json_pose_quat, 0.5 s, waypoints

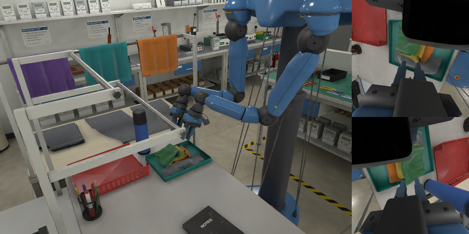R 449 -252 143, 41 17 -90, 91 -3 41, 24. L 449 -149 150, 42 -7 -91, -91 4 -42, 24. Base. Camera 1033 823 834, -43 -78 -45, -86 50 -5
{"right": {"position": [0.449, -0.252, 0.143], "rotation": [0.090, 0.685, 0.692, 0.210], "gripper": 0.024}, "left": {"position": [0.449, -0.149, 0.150], "rotation": [0.130, -0.673, 0.708, -0.172], "gripper": 0.024}, "base": [0.000, 0.000, 0.000]}

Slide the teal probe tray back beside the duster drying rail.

{"right": {"position": [0.450, -0.260, 0.151], "rotation": [0.123, 0.717, 0.661, 0.183]}, "left": {"position": [0.447, -0.134, 0.171], "rotation": [0.140, -0.684, 0.697, -0.163]}}
